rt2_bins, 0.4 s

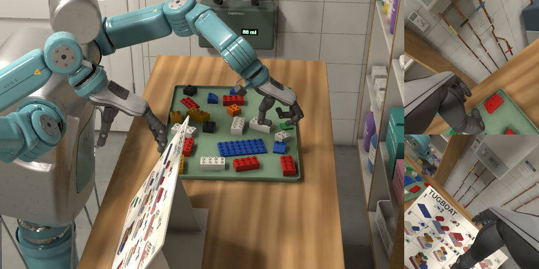R 370 -392 320, 0 0 -100, 100 0 0, 96, tips 15 -12 123, 21 106 124, 4 106 125. L 664 -5 126, 0 0 -100, -100 -10 0, 20, tips 16 -21 106, 17 -67 107, 6 -44 74. Base. Camera 620 -1457 1036, -9 84 -54, 100 10 -1

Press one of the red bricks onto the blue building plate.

0 128 128 128 128 128 128 0 128 128 128 128 128 128 128 128 128 144 120 73 127 129 133 211 128 123 128 128 128 128 128 128 128 128 128 128
